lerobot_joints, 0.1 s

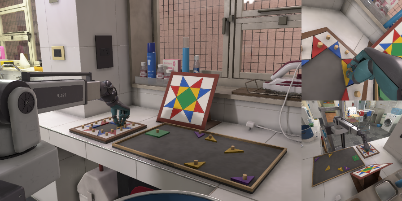R joints -8 83 101 -15 -49 25, 733 80 899, 0 0 -100, 98 -18 0, 6, tips 16 36 122, 24 57 122, 6 57 123, -8 30 71, -17 31 63. Torso joints 666. Base. Camera -388 -659 1307, 87 44 -21, 44 -90 -3
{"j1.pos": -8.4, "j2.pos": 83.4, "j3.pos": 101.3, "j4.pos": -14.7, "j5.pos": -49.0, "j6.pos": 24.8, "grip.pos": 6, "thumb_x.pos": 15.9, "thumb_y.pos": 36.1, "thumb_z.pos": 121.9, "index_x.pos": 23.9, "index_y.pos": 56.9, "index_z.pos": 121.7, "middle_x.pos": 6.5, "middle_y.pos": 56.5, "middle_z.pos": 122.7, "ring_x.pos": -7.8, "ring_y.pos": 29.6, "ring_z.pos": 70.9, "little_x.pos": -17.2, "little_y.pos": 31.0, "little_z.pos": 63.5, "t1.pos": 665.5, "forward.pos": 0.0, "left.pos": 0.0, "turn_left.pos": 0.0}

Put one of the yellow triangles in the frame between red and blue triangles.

{"j1.pos": -8.2, "j2.pos": 83.3, "j3.pos": 102.8, "j4.pos": -14.6, "j5.pos": -48.8, "j6.pos": 24.6, "grip.pos": 0, "thumb_x.pos": 16.3, "thumb_y.pos": 41.4, "thumb_z.pos": 120.1, "index_x.pos": 23.6, "index_y.pos": 55.1, "index_z.pos": 121.7, "middle_x.pos": 6.1, "middle_y.pos": 54.0, "middle_z.pos": 121.9, "ring_x.pos": -8.2, "ring_y.pos": 29.3, "ring_z.pos": 70.3, "little_x.pos": -16.8, "little_y.pos": 30.9, "little_z.pos": 64.9, "t1.pos": 665.5, "forward.pos": 0.0, "left.pos": 0.0, "turn_left.pos": 0.0}
